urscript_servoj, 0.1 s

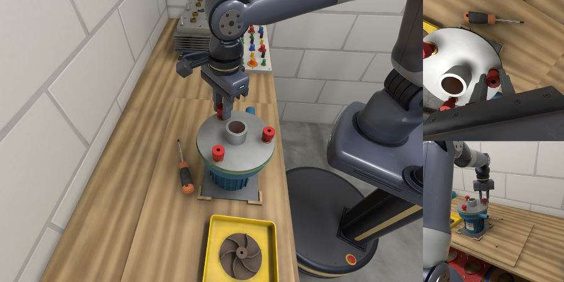R joints -41 38 65 0 78 154, 454 343 215, 0 0 -100, 92 -38 0, 25. Torso joints 518. Base. Camera 262 693 596, 33 -52 -78, -85 -53 0
servoj([-0.7166, 0.6572, 1.1298, -0.0011, 1.3526, 2.6810])
rq_move(196)
set_torso([0.518])
set_base([0.000, 0.000, 0.0000])

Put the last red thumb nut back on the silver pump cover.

servoj([-0.7185, 0.6515, 1.1413, -0.0039, 1.3375, 2.8952])
rq_move(255)
set_base([0.000, 0.000, 0.0001])
